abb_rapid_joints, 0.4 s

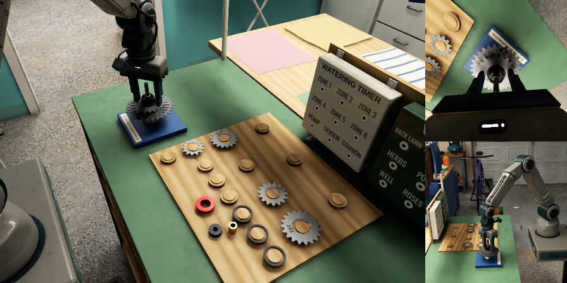R joints -24 25 9 110 -5 45 -7, 459 243 954, 0 1 -100, -67 74 0, 52. Torso joints 517. Base. Camera 230 -464 1461, 39 63 -67, 86 -51 1
MoveAbsJ [-24.4,24.7,8.5,110.4,-4.8,44.9,-6.8], vmax, fine, tool0;
g_MoveTo 52.4;
Set_torso [516.8];
Set_base [0.0,0.0,0.0];

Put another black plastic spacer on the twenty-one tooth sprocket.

MoveAbsJ [-23.9,21.9,8.9,108.9,-4.2,49.1,-7.4], vmax, fine, tool0;
g_MoveTo 52.2;
